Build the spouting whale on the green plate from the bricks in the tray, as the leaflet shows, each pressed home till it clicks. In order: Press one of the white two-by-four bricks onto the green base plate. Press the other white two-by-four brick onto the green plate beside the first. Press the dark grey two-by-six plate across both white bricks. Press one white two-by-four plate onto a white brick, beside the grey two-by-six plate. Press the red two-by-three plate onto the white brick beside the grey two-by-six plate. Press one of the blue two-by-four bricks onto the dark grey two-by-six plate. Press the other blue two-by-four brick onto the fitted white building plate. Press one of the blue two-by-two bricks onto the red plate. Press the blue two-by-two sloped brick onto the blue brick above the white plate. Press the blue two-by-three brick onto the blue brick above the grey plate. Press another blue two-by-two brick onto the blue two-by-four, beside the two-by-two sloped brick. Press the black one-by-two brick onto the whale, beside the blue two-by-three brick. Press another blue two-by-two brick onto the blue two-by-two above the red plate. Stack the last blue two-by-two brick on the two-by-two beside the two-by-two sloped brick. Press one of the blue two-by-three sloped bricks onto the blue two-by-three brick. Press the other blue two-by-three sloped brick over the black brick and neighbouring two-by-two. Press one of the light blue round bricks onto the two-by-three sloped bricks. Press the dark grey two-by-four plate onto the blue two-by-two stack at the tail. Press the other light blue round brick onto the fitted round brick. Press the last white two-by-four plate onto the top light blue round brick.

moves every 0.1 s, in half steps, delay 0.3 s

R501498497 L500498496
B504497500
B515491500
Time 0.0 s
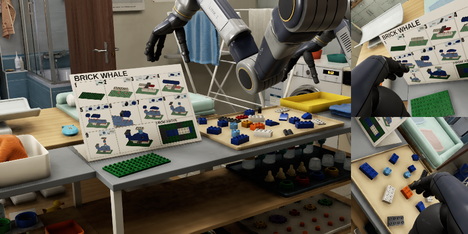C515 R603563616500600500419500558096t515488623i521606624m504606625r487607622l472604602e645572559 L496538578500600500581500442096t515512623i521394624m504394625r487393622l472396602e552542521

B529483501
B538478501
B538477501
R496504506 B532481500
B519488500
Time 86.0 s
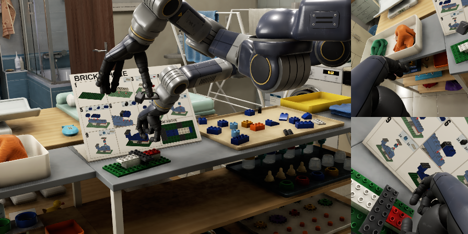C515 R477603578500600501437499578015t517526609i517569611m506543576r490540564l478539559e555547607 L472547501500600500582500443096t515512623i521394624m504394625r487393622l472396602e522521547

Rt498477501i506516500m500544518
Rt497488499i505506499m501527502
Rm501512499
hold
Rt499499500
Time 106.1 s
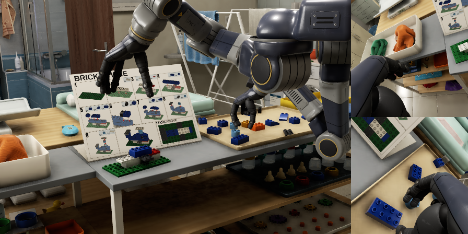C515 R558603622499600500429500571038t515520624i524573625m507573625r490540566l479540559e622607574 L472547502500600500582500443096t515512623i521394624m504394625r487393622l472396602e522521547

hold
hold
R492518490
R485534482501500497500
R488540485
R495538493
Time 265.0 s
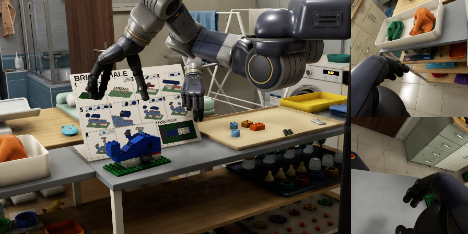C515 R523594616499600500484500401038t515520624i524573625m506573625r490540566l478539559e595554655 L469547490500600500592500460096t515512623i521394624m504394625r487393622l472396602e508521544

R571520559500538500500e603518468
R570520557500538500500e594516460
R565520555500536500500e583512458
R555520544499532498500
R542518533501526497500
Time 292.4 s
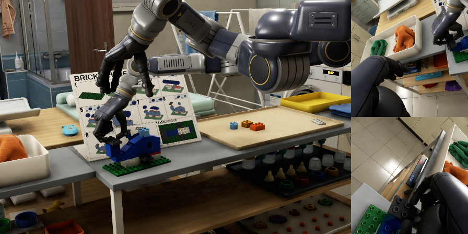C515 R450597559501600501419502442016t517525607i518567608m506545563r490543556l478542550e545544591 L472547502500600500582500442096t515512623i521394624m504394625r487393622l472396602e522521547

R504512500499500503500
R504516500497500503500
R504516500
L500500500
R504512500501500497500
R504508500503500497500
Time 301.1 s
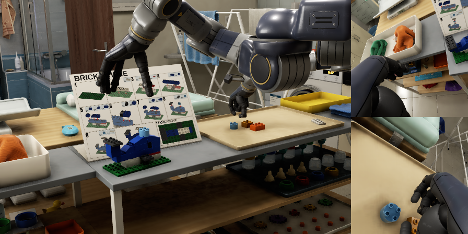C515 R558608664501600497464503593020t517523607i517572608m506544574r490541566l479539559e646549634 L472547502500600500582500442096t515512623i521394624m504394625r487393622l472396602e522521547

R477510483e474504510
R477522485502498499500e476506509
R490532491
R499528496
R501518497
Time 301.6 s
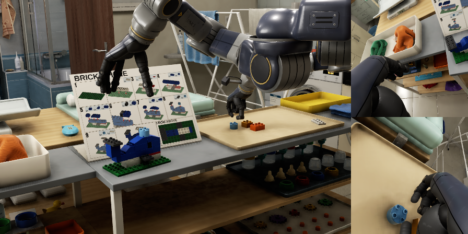C515 R554612662501600498463502593020t517523607i517572608m506544574r490541566l479539559e643550635 L472547502500600500582500442096t515512623i521394624m504394625r487393622l472396602e522521547

R502508499
hold
hold
hold
hold
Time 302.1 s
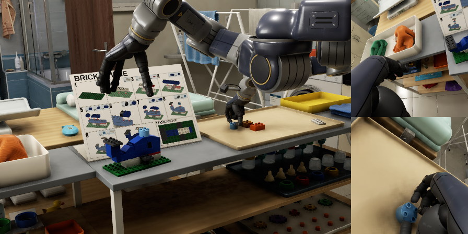C515 R554616662501600498463502593020t517523607i517572608m506544574r490541566l479539559e642553635 L472547502500600500582500442096t515512623i521394624m504394625r487393622l472396602e522521547

R500498496
R498498494
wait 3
R502496499
R504496499
hold
hold
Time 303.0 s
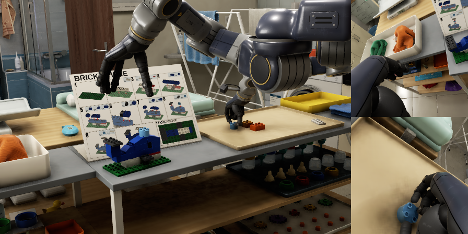C515 R554616662501600498463502593020t517523607i517572608m506544574r490541566l479539559e642553635 L472547502500600500582500442096t515512623i521394624m504394625r487393622l472396602e522521547

hold
Rt501505500i501495500
hold
Ri500495500
Rt500499499i500499499
Rt500503498i501495498m500500499r500500499
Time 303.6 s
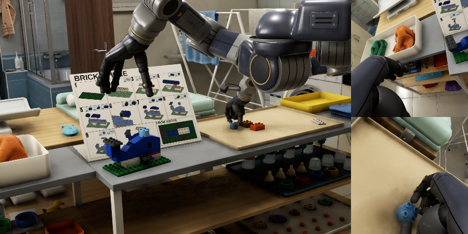C515 R554616662501600498463502593015t517526607i518568608m506544574r490541566l479539559e642553635 L472547502500600500582500442096t515512623i521394624m504394625r487393622l472396602e522521547

Rt500508496i502491495m500500497r500500497l500501498
Rt501512496i502488495l501500497
Rm500500497r500500497l501501497
Rt501513495i502487495m500500497r500500497l501501497
Rm500500497
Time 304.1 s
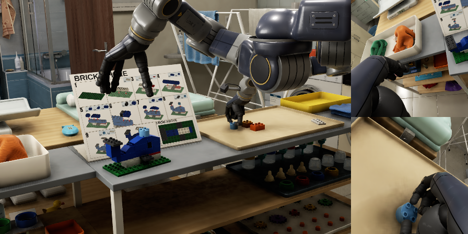C515 R554616662501600498463502593015t517525607i518567607m506544572r490541564l479539557e642553635 L472547502500600500582500442096t515512623i521394624m504394625r487393622l472396602e522521547

Rm500500497r500500497l500500498
Rm500500497l500500498
Rm500500497r500501497l500500498
R501496497
R501492497m500500497r500501498l500501498
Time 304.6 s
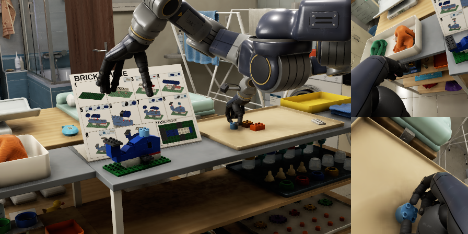C515 R554616662501600498463502593015t517525607i518567608m506544567r490541559l479540553e642553635 L472547502500600500582500442096t515512623i521394624m504394625r487393622l472396602e522521547

R501476497
R501454497m500501498r499501498
R494446485500496500500e495472508
R483454459500490500500e491474510
R474464437500480500500e488482509
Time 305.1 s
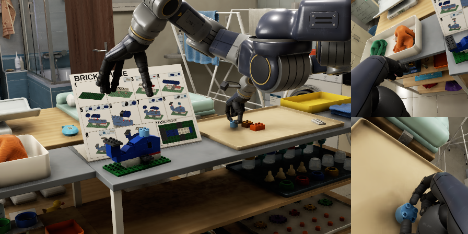C515 R554611662501600498463502593015t517525607i518567608m506544563r490542557l479541551e643551635 L472547502500600500582500442096t515512623i521394624m504394625r487393622l472396602e522521547

R466472427500470500500e486484509
R463476424500464500500
R460478423500462500500
R459478424500462500500
R457478426500462500500e462484512
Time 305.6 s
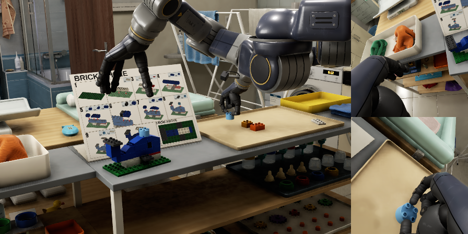C515 R546601645501600499441502581015t517525607i518567608m506545563r490542556l478541551e640545637 L472547502500600500582500442096t515512623i521394624m504394625r487393622l472396602e522521547

R456480427498462501500e460480513
R454480428498462501500
R451478431500462500500
R449478432500462500500
R447480432500462500500e441488507
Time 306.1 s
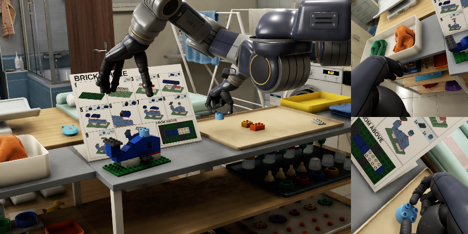C515 R533596625502600499416502555015t517525607i518567608m506545563r490542556l478541551e630542640 L472547502500600500582500442096t515512623i521394624m504394625r487393622l472396602e522521547

R446480435500464500500e437488504
R444478436498464501500e434486501
R442478436498462501500
R441478441501462502500
R440478441501462502500
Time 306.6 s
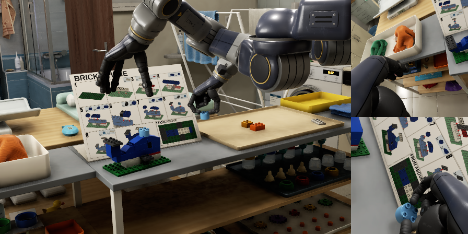C515 R520591609503600499403503526015t517525607i518567608m506545563r490542556l478541551e613539642 L472547502500600500582500442096t515512623i521394624m504394625r487393622l472396602e522521547

R438480444500464500500e431490487
R437480445498464501500e429492482
R435478447499462503500e429500475
R434478448501462502500e430502473
R432480451500464500500e425502466
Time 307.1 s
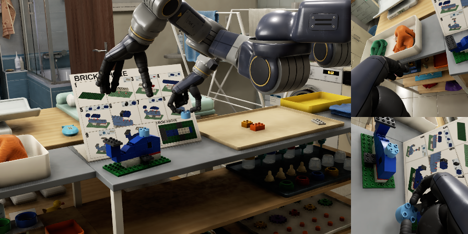C515 R502585594503600500400503491015t517525607i518567608m506545563r490542556l478541551e594537639 L472547502500600500582500442096t515512623i521394624m504394625r487393622l472396602e522521547

R431480453500464500500e423504459
R433486457501462502500e427508455
R436496460501462502500e432514451
R443504468499466503500e439516450
R454512474500474500500e451514454
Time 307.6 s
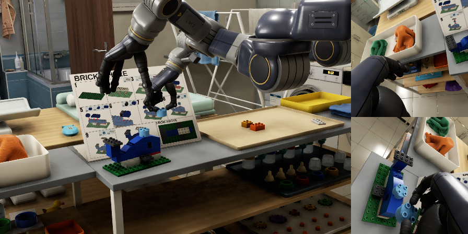C515 R481580580503600501412503453015t517525607i518567608m506545563r490542556l478541551e574537629 L472547502500600500582500442096t515512623i521394624m504394625r487393622l472396602e522521547

R472512483501484502500e470508471
R491506493
hold
hold
hold
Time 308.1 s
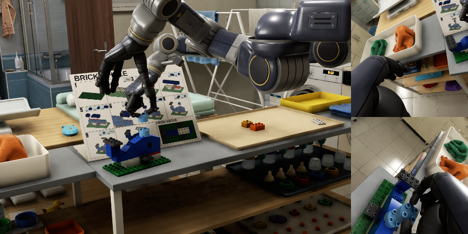C515 R472583576502600501421502439015t517525607i518567608m506545563r490542556l478541551e563539620 L472547502500600500582500442096t515512623i521394624m504394625r487393622l472396602e522521547

hold
hold
R503500501
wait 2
R502498499
hold
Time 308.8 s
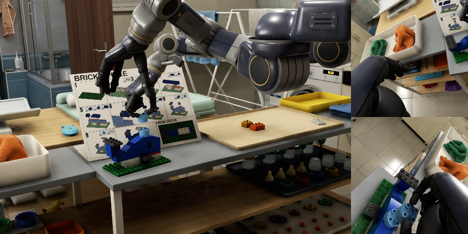C515 R473583576502600501421502439015t517525607i518567608m506545563r490542556l478541551e563540620 L472547502500600500582500442096t515512623i521394624m504394625r487393622l472396602e522521547

R502500499
R505512496
R507522495498498501500
R505522496
R504516499
R504512499
R502508499
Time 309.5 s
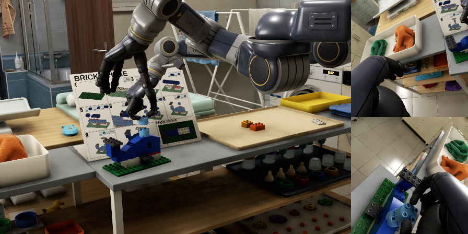C515 R473586575501600501421501438015t517525607i518567608m506545563r490542556l478541551e564542620 L472547502500600500582500442096t515512623i521394624m504394625r487393622l472396602e522521547

R502504499
hold
hold
R500500500t502519491i502483491r500501500l500501500
R499500498t502520491i503482491
